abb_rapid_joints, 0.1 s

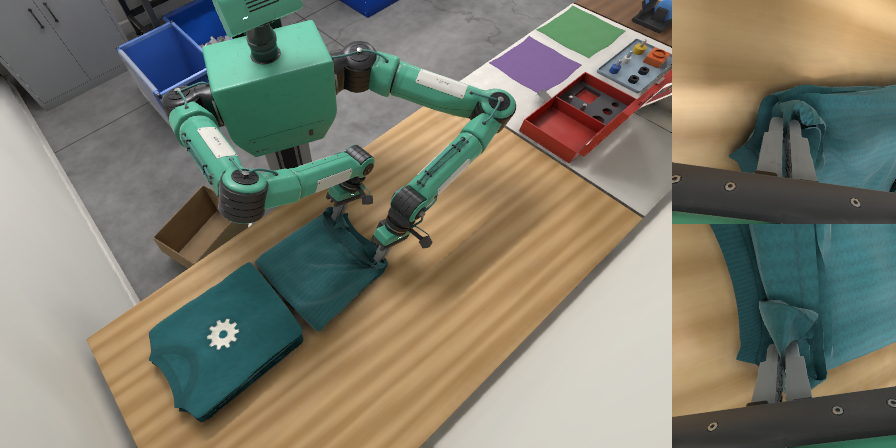R joints 100 -12 -112 107 -85 90 94, 359 78 849, 17 -41 -90, 34 -83 44, 5. L joints 77 53 -90 116 81 -58 -95, 537 153 851, 16 -41 -90, 33 -83 44, 4. Torso joints 578. Base. Camera 1007 -54 1900, -51 10 -86, 30 95 -7
T_ROB_R: MoveAbsJ [100.4,-12.5,-112.1,106.8,-85.1,89.9,94.2], vmax, fine, tool0;
T_ROB_R: g_MoveTo 4.5;
T_ROB_L: MoveAbsJ [77.3,53.1,-90.2,116.3,81.0,-58.1,-95.4], vmax, fine, tool0;
T_ROB_L: g_MoveTo 4.1;
Set_torso [577.6];
Set_base [0.0,0.0,0.0];

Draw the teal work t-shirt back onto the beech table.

T_ROB_R: MoveAbsJ [100.3,-12.4,-112.2,106.7,-85.1,89.9,94.1], vmax, fine, tool0;
T_ROB_R: g_MoveTo 6.6;
T_ROB_L: MoveAbsJ [77.2,52.8,-90.3,116.1,80.7,-58.0,-95.3], vmax, fine, tool0;
T_ROB_L: g_MoveTo 6.0;
Set_base [-0.1,-0.1,0.0];
